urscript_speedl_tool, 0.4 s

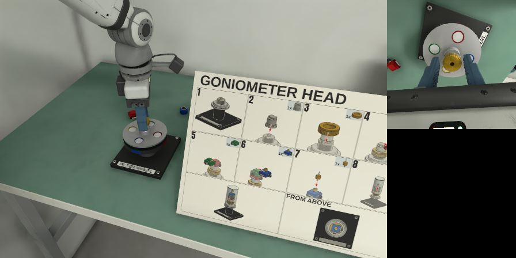R -120 414 542, 0 100 0, 9 0 -100, 39. Base. Camera 527, 0 63 77, 100 0 0

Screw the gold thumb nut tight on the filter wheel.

speedl(in_tool([-0.002, 0.001, -0.001, 0.00, 0.00, -1.40]), a=5)
rq_move(252)
set_base([0.000, 0.000, 0.000])
